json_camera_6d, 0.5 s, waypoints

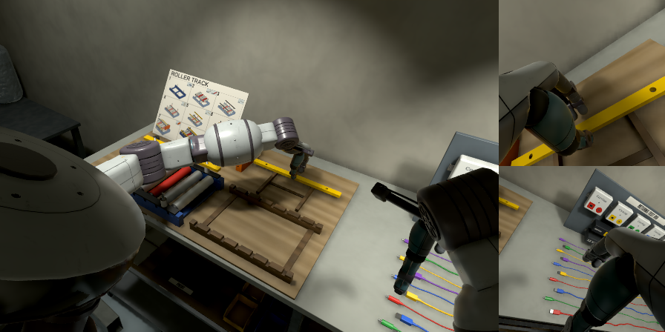R 314 177 595, -6 81 59, 72 -38 59, 119, tips 21 -14 152, 30 130 154, 6 130 155. L 183 22 1240, -4 80 60, -53 50 -69, 29, tips 22 -34 153, 30 -82 155, 6 -82 155. Base. Camera 795, 6 -81 -59
{"right": {"position": [0.314, 0.177, 0.595], "rotation": [-0.696, -0.455, 0.555, 0.716, -0.379, 0.587], "gripper": 0.119, "thumb": [0.021, -0.014, 0.152], "index": [0.030, 0.130, 0.154], "middle": [0.006, 0.130, 0.155]}, "left": {"position": [0.183, 0.022, 1.240], "rotation": [0.849, 0.345, -0.400, -0.527, 0.497, -0.690], "gripper": 0.029, "thumb": [0.022, -0.034, 0.153], "index": [0.030, -0.082, 0.155], "middle": [0.006, -0.082, 0.155]}, "base": [0.000, 0.000, 0.000]}

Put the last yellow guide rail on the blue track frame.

{"right": {"position": [0.314, 0.177, 0.595], "rotation": [-0.696, -0.455, 0.555, 0.716, -0.379, 0.587], "gripper": 0.119, "thumb": [0.021, -0.014, 0.152], "index": [0.030, 0.130, 0.154], "middle": [0.006, 0.130, 0.155]}, "left": {"position": [0.182, 0.038, 1.251], "rotation": [0.849, 0.348, -0.397, -0.527, 0.498, -0.689], "gripper": 0.016, "thumb": [0.022, -0.039, 0.153], "index": [0.030, -0.075, 0.155], "middle": [0.006, -0.074, 0.155]}, "base": [0.000, 0.000, 0.000]}
